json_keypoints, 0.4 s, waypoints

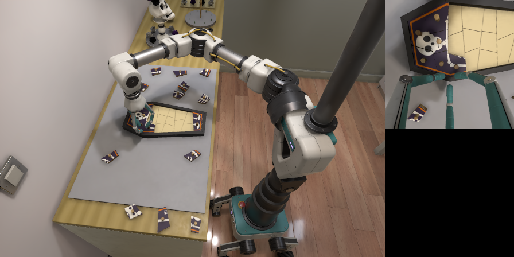R 585 -260 67, 0 0 -100, -72 70 1, 25, tips 0 -19 199, 16 9 199, -16 9 199. Base. Camera 404 399 920, -4 -59 -80, -100 8 -1
{"arm": {"points": [585.0, -260.1, 186.8, 600.5, -275.2, 66.7, 568.6, -244.1, 66.9], "thumb": [0.0, -19.1, 198.9], "index": [16.4, 9.2, 199.3], "middle": [-15.7, 9.0, 199.1]}, "base": [0.0, 0.0, 0.000]}

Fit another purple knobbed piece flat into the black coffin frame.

{"arm": {"points": [695.5, -169.3, 187.6, 701.3, -191.0, 67.6, 689.8, -147.8, 67.6], "thumb": [0.0, -19.5, 198.4], "index": [16.6, 9.4, 199.3], "middle": [-15.9, 9.1, 199.0]}}
